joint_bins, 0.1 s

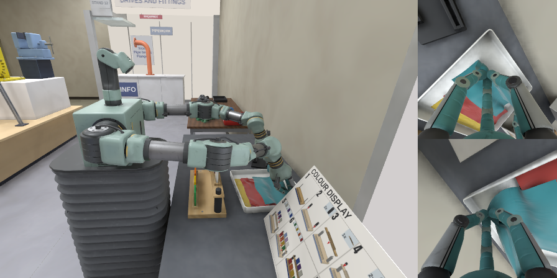R joints 87 11 -100 50 -127 69 88, 757 -114 81, 49 -2 -87, -43 86 -26, 0, tips 0 -6 148, 9 6 149, -7 2 149. L joints 90 11 -97 50 -123 76 12, 747 99 121, 43 -2 -90, 89 -16 42, 1, tips 0 8 148, 6 -5 149, -8 -5 149. Torso joints 338. Base. Camera 331 -830 617, 9 93 -37, 100 -9 1

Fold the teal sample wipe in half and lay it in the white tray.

127 128 129 127 126 126 133 17 128 128 128 128 128 128 128 128 128 127 127 129 125 127 124 129 13 128 128 128 128 128 128 128 128 128 128 128 128 128
